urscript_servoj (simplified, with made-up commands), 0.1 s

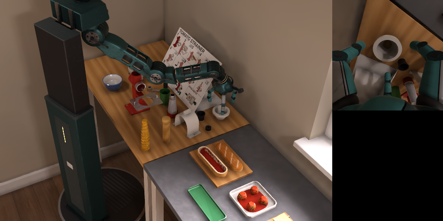R joints 54 48 58 22 -73 146, 462 -461 948, 0 0 -100, -94 35 0, 114, tips 0 -65 152, 56 33 152, -56 33 152. Torso joints 704. Base. Camera -1021 -1440 2335, 57 52 -63, 68 -74 0
servoj([0.9451, 0.8414, 1.0190, 0.3848, -1.2741, 2.5489])
rq_move(59)
set_thumb([0.000, -0.065, 0.152])
set_index([0.056, 0.033, 0.152])
set_middle([-0.056, 0.033, 0.152])
set_torso([0.704])
set_base([0.000, 0.000, 0.0000])

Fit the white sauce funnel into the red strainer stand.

servoj([0.9455, 0.8372, 0.9485, 0.3971, -1.2114, 2.5131])
rq_move(58)
set_thumb([0.000, -0.065, 0.153])
set_index([0.057, 0.033, 0.152])
set_middle([-0.057, 0.033, 0.152])
set_base([0.000, 0.000, 0.0002])
